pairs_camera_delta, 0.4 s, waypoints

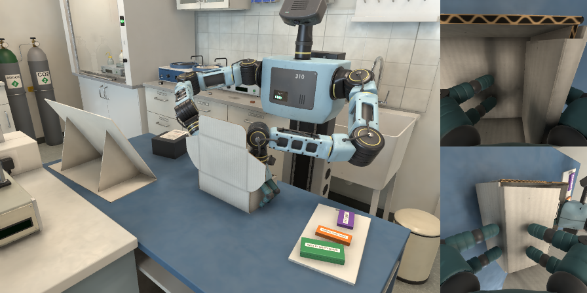R -11 63 1050, 48 87 -13, 56 -42 -72, 34, tips 19 -25 110, 19 25 109, -19 25 109, -19 -25 109. L 116 173 966, 2 94 35, 73 23 -64, 50, tips 19 33 116, 19 -33 116, -19 -33 116, -19 33 116. Base. Camera 1407, 1 -93 -38

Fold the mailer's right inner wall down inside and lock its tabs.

R: position x=+0 y=+16 z=+5 rotation rx=+0.2 ry=+0.0 rz=+0.1 grip=-1 thumb thumb_x=+0 thumb_y=+0 thumb_z=+0 index index_x=+0 index_y=+0 index_z=+0 middle middle_x=+0 middle_y=+0 middle_z=+1 ring ring_x=+0 ring_y=+0 ring_z=+1 | L: position x=+1 y=+7 z=+2 rotation rx=-0.4 ry=+0.3 rz=-0.5 grip=+2 thumb thumb_x=+0 thumb_y=+0 thumb_z=+0 index index_x=+0 index_y=-6 index_z=+1 middle middle_x=+0 middle_y=-1 middle_z=+0 ring ring_x=+0 ring_y=+1 ring_z=+0 | base forward=+0 left=+0 turn_left=+0.0
